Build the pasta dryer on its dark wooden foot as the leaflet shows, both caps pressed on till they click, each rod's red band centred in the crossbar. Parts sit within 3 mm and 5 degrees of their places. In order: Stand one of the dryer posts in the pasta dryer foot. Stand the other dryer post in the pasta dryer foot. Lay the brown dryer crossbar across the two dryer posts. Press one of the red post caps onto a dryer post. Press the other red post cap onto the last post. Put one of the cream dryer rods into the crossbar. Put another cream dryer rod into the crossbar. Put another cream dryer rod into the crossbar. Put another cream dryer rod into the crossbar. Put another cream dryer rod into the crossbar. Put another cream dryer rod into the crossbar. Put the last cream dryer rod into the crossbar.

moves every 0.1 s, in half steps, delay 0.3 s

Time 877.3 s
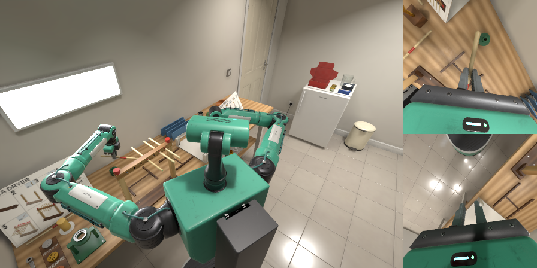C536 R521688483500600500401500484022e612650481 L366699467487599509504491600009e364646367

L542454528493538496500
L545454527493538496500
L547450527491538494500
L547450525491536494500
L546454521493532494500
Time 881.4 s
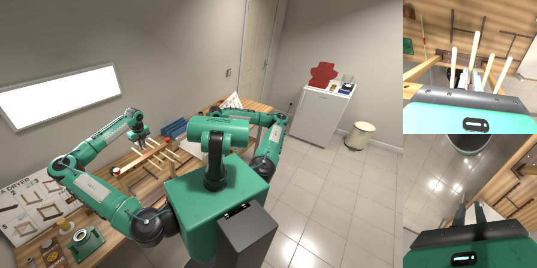C536 R521688483500600500401500484022e612650481 L417675457499600500566500575009e371634377

L511500489
L504500493
L501498496
hold
hold
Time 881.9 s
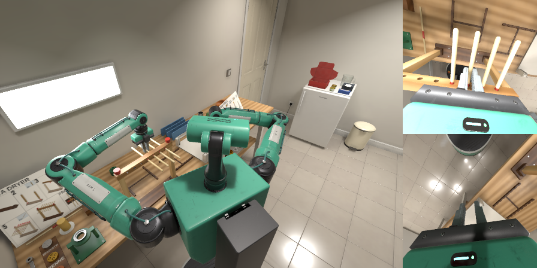C536 R521688483500600500401500484022e612650481 L423675452500600500566500575009e370633376

hold
hold
L499500498502500501513
hold
L501498496500500500500
hold
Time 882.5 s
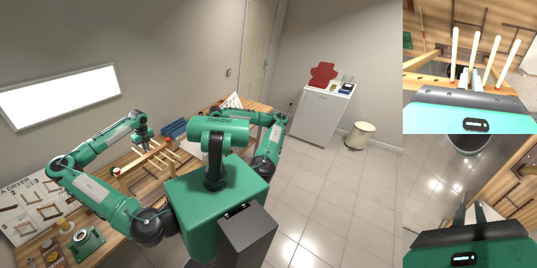C536 R521688483500600500401500484022e612650481 L423675452500600500566500575010e370633376

hold
hold
L499482498
L495464495
L474456481
L449462466499500498503
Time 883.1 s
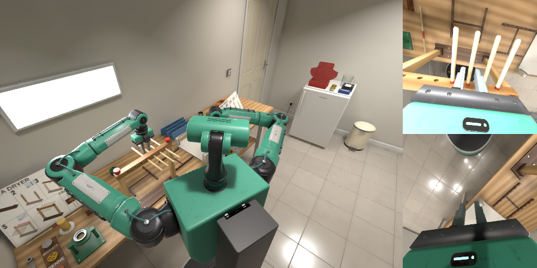C536 R521688483500600500401500484022e612650481 L423675452500600500566500575022e370633376

L426482451497500497500e473504439
L414508444e469514430
L410530443496500499500e468526425
L415540446
L419550447
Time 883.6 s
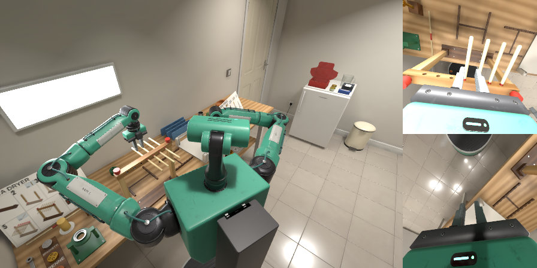C536 R521688483500600500401500484022e612650481 L413667447501600499566500575025e367631368

L425556449498500499503
L429562450
L431568450500500500504e488534437
L436572454e491532440
L440578455e494534445
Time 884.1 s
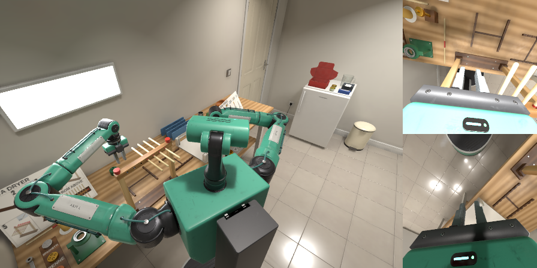C536 R521688483500600500401500484022e612650481 L391678433502600497566501575025e359640348

L444580460e496534451
L448584461e498530452
L452588462502500501500e500528454
L456592463
L461592469503500503500
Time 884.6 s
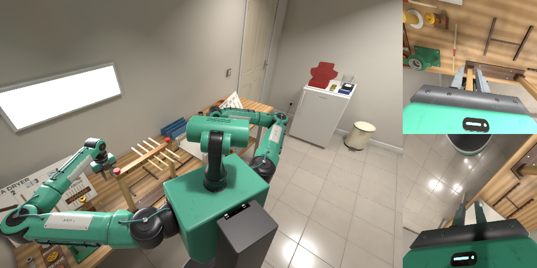C536 R521688483500600500401500484022e612650481 L374698422502600497566501575029e357649331

L464596472
L470598473504500501500
L476598475
L482588481
L487574486501500502500
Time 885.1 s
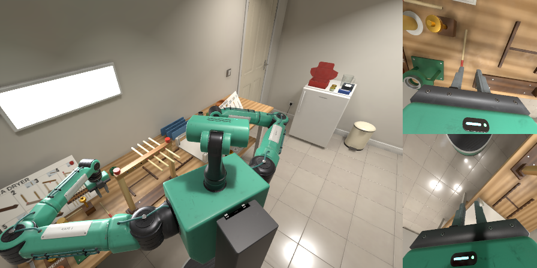C536 R521688483500600500401500484022e612649481 L362723413501600498566501575029e357657321

L494552492e499506504
L497534495
L501516498502500501500
L502506499
L502500499
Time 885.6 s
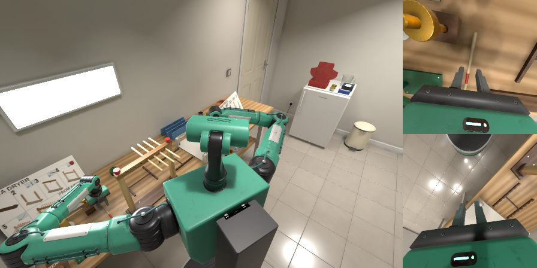C536 R521688483500600500401500484022e612650481 L357745409500600500566500575029e358662319

hold
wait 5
L502498501
L504498501
hold
hold
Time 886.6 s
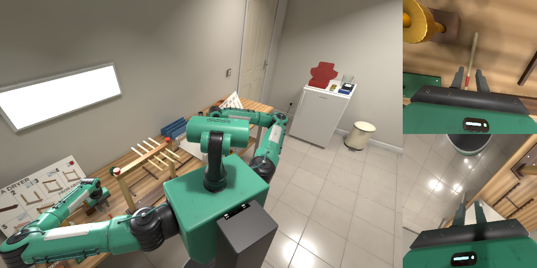C536 R521688483500600500401500484022e612650481 L357747409500600500566500575029e358662319

hold
L501508498
L502520499502498501500
L502528499
L502528499
L502526499499500502500
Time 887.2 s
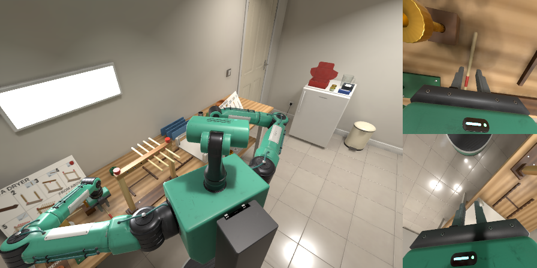C536 R521688483500600500401500484022e612650481 L357748409500600500566499575029e358663320

L502520499
L501512498
hold
hold
L502496499500500500471
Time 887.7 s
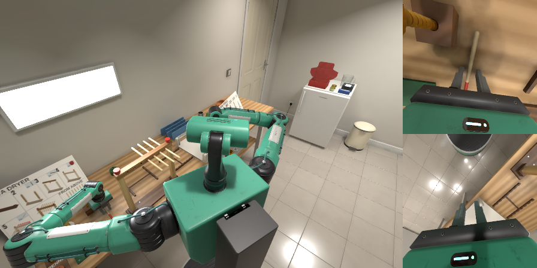C536 R521688483500600500401500484022e612650481 L358756409499600501566500575029e358665321

hold
hold
hold
hold
hold
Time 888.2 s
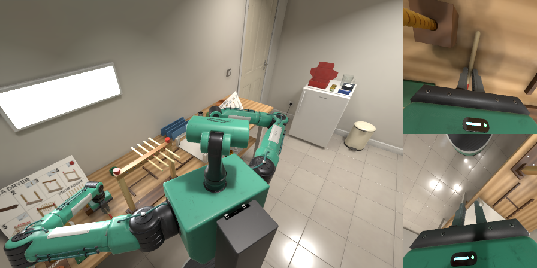C536 R521688483500600500401500484022e612650481 L358756409500600501566500575009e358665321

L501482498
L500462500
L490438514
L478424529
L469416546
L466416557e495476550
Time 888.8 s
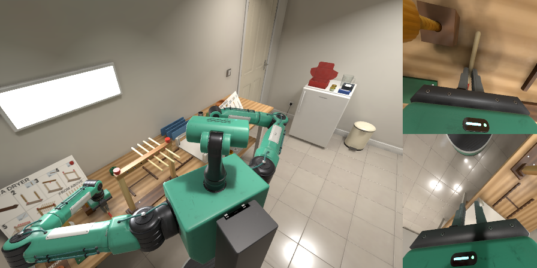C536 R521688483500600500401500484022e612650481 L357751409499600501566500575009e358664320

L468416566
L473414569
L482414566
L491412566
L501412566e506472572
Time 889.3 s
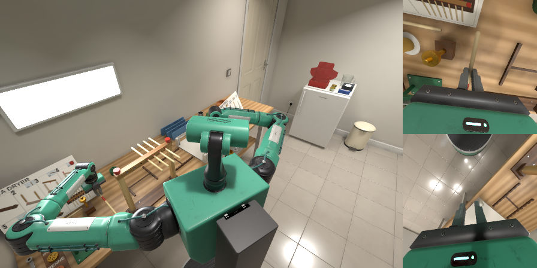C536 R521688483500600500401500484022e612650481 L348728425500600501566500575009e357658332

L507412566e508468569
L516410564e512464572
L525410561e514462570
L536410557
L544412551
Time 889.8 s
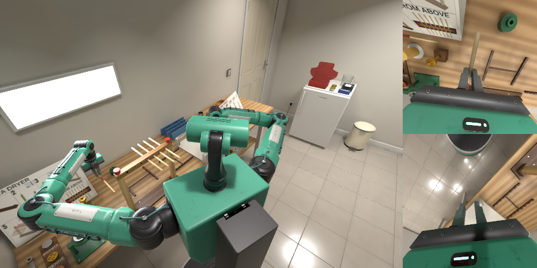C536 R521688483500600500401500484022e612650481 L348707441500600501566500575009e358652345

L554416546
L560420539
L561430529
L556446515e515472529
L545466502
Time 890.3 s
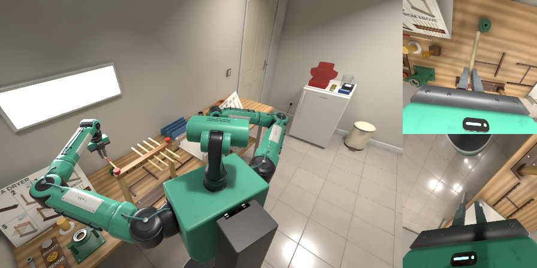C536 R521688483500600500401500484022e612650481 L361683456500600501566500576009e363641362

L535480495
L519492493
L507496496
hold
hold
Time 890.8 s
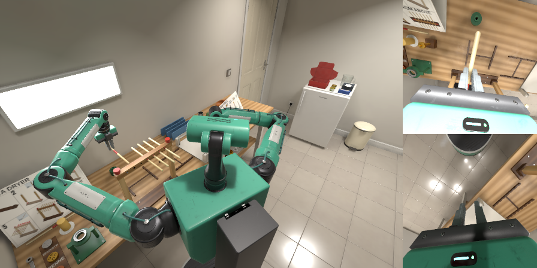C536 R521688483500600500401500484022e612650481 L371675458499600501566500576009e364637365

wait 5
L501498496
hold
hold
hold
L506498491500500500507
L512498487
L517498484
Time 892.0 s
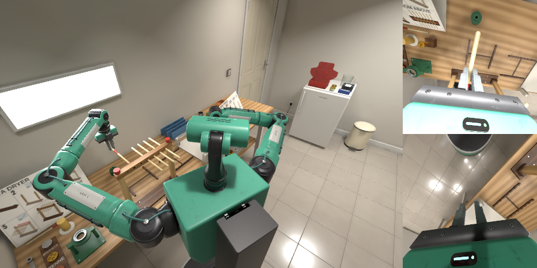C536 R521688483500600500401500484022e612650481 L371675458500600501566500576009e364637365

L517498484
L517498482500502500507
L520500480
L522500479500500500500
L525498478
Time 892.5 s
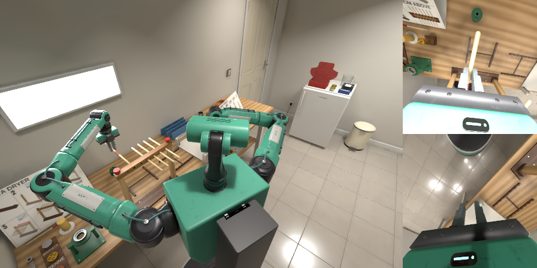C536 R521688483500600500401500484022e612650481 L374675455499600501566500575009e364637363

L530498473e496498484
L535498468e496498484
L541498463e495498480
L546498459e495500480
L549498457e495500480
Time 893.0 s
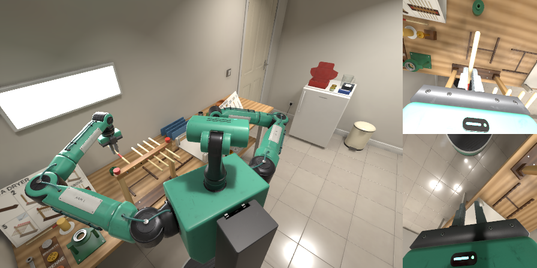C536 R521688483500600500401500484022e612650481 L382675448499600501566500575009e362637357

L549498457e496500482
L549498457e496500482
L549500457e496500482
L544498460
L538498465
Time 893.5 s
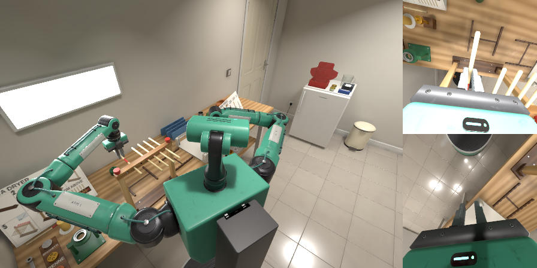C536 R521688483500600500401500484022e612650481 L392675439499600501566500575009e361637352

L530498473
L520498480
L511498489
hold
hold
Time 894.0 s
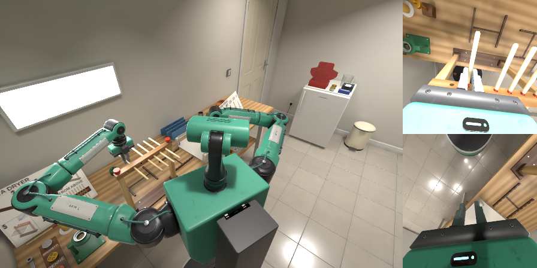C536 R521688483500600500401500484022e612650481 L402675430499600501566500575009e360637348

hold
hold
L501498498500500500513
hold
hold
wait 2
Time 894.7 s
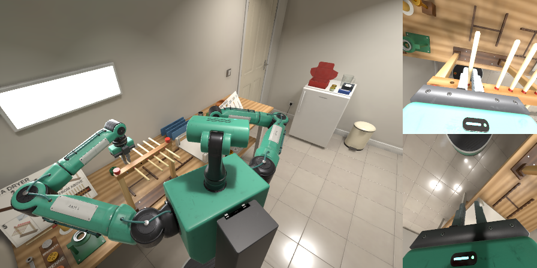C536 R521688483500600500401500484022e612650481 L403675430500600501566500575009e360637348

hold
L501480496
L497460495500498500500
L468454489502490501500
L432462482501482502497e497494466
L406486473499474502500e493506450
L395510466499470502500e492516444
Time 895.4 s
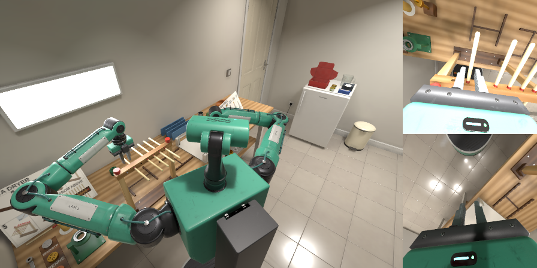C536 R521688483500600500401500484022e612650481 L402670429500600501565500576022e360635347

L391528465501466502500e491526440
L393534465501466502500e494528447
L398540464501466502500e496528447
L401544461501466502500e498528454
L403546461501468502500e499526456
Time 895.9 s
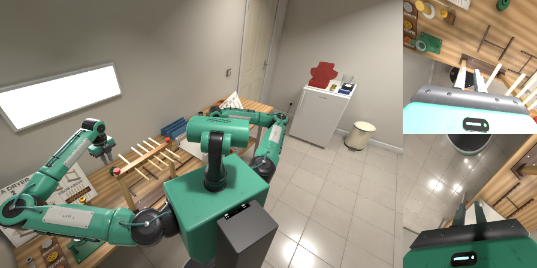C536 R521688483500600500401500484022e612650481 L376670422498600501543500590019e358640332

L403550459501466502500e501524459
L407554461501466502500
L410556459503466503497
L410558459504466501500
L412558458504464501500
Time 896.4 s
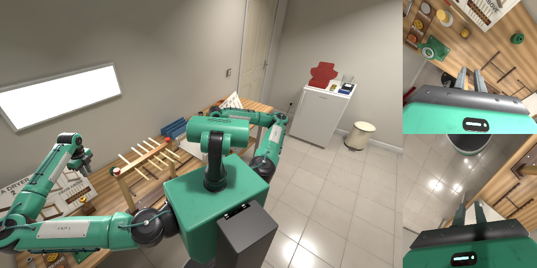C536 R521688483500600500401500484022e612650481 L350683413496600501514499599019e358646319

L414560458501464502500
L416562457501464502500
L418566457504464501500e504510486
L419570455504464501500
L423568456504466501500
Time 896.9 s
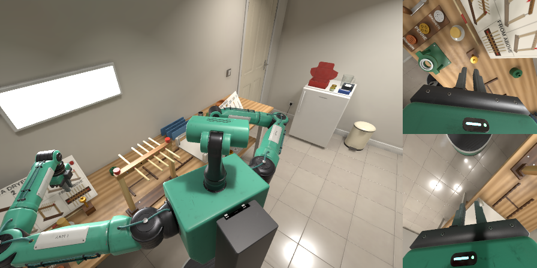C536 R521688482500600500401500484022e612650481 L328697403496600502485497599016e359651313

L425572455502466501500
L429574456504466501500
L431576457503466503500
L435580458503466503500
L441582459504466501500
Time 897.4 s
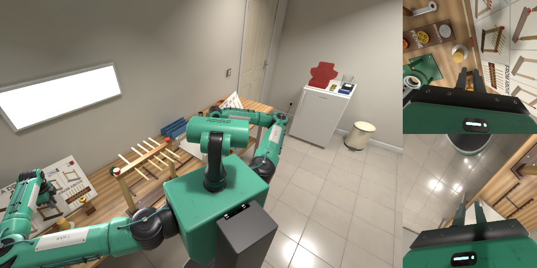C536 R521688483500600500401500484022e612650481 L306716392495600503455495589016e359655311

L450580464502472501500
L462570471502478501500e496518532
L479552484502486501500
L492534492501492502500
L501518498
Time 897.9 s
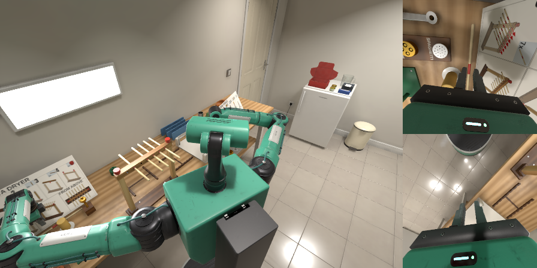C536 R521688482500600500401500484022e612650481 L289738381494600504431493572016e358661315

L501506498
L502500499500500500500
hold
hold
hold
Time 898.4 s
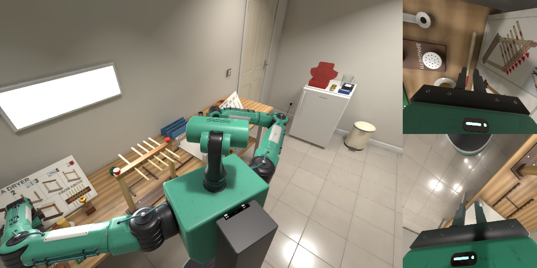C536 R521688482500600500401500484022e612650481 L286747379493600504426492567016e358663318

hold
hold
hold
L504494501
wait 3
L502508499501498498500
L502520501
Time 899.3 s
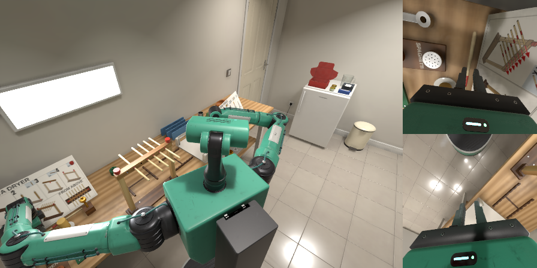C536 R521688483500600500401500484022e612650481 L286747379493600504426492567016e358663318

L504526501502500499500
L504526501
L502524499
L502520501
L502512501
